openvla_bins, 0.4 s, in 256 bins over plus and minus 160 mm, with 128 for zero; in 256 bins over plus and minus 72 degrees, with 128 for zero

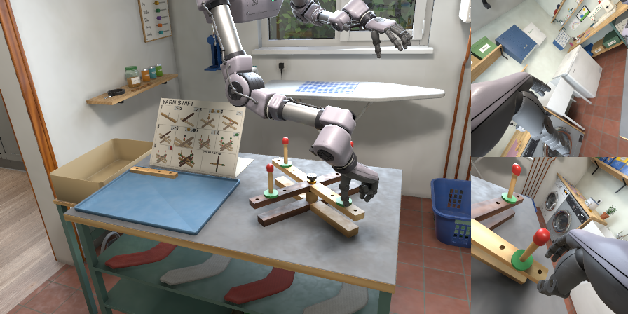R 335 117 1055, 7 91 41, 90 -24 37, 48, tips 15 16 124, 23 78 125, 5 79 125, -11 40 66, -27 37 59. L 570 -390 1396, 42 89 15, -36 1 93, 96, tips 15 12 123, 26 -105 124, 5 -106 125, -16 -106 122, -40 -102 103. Base. Camera 691, -7 -91 -41

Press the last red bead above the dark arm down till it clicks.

129 143 135 128 128 128 125 128 128 128 128 128 128 128 128 128 128 128 128 128 128 128 128 128 128 128 128 128 255 128 128 128 128 128 128 128 128 128 128 128 128 128 128 128 128 128 128
